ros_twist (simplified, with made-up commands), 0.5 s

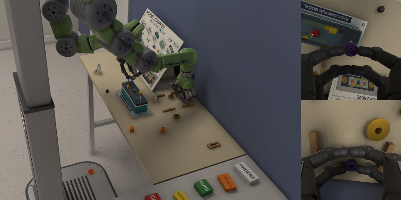R 589 -43 0, 7 1 -100, -18 98 0, 0, tips 18 -10 128, 18 4 127, -18 17 130, -18 -16 130. L 352 85 108, 0 2 -100, -26 97 2, 17, tips 19 16 131, 18 -17 131, -18 -6 129, -18 6 129. Base. Camera -235 -1213 1050, 38 70 -60, 90 -42 8

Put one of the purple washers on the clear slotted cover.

right_twist: {linear: {x: 0.000, y: 0.000, z: 0.000}, angular: {x: 0.00, y: 0.00, z: 0.00}}
right_gripper: {position: 0.000}
right_thumb: {thumb_x: 0.000, thumb_y: 0.000, thumb_z: 0.000}
right_index: {index_x: 0.000, index_y: 0.000, index_z: 0.000}
right_middle: {middle_x: 0.000, middle_y: 0.000, middle_z: 0.000}
right_ring: {ring_x: 0.000, ring_y: 0.000, ring_z: 0.000}
left_twist: {linear: {x: 0.000, y: -0.001, z: -0.013}, angular: {x: 0.00, y: 0.00, z: -0.01}}
left_gripper: {position: 0.002}
left_thumb: {thumb_x: 0.000, thumb_y: 0.000, thumb_z: 0.000}
left_index: {index_x: 0.000, index_y: 0.000, index_z: 0.000}
left_middle: {middle_x: 0.000, middle_y: 0.000, middle_z: 0.000}
left_ring: {ring_x: 0.000, ring_y: 0.000, ring_z: 0.000}
cmd_vel: {linear: {x: 0.000, y: 0.000}, angular: {z: 0.000}}
